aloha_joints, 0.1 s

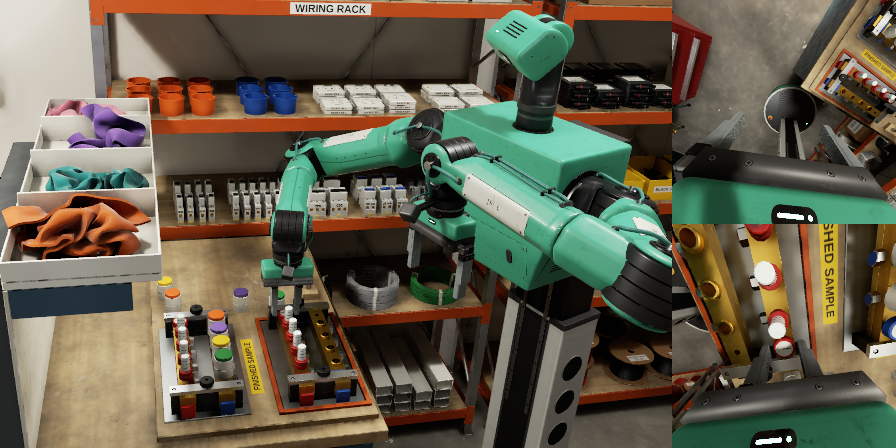R joints 33 63 -54 125 -119 89 -15, 423 -307 90, 1 0 -100, 94 -35 1, 40. L joints 106 43 -82 129 111 -97 88, 399 141 396, 0 0 -100, 0 -100 0, 110. Torso joints 769. Base. Camera 1224 999 1039, -52 -74 -43, -83 55 6
[1.846, 0.747, -1.439, 2.250, 1.929, -1.687, 1.537, 1.00, 0.583, 1.095, -0.942, 2.186, -2.074, 1.556, -0.263, 0.36, 0.769, 0.000, 0.000, 0.000]

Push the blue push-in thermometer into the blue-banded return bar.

[1.845, 0.748, -1.439, 2.250, 1.928, -1.686, 1.537, 1.00, 0.626, 1.111, -0.911, 2.224, -2.012, 1.610, -0.248, 0.36, 0.769, 0.000, 0.000, 0.000]
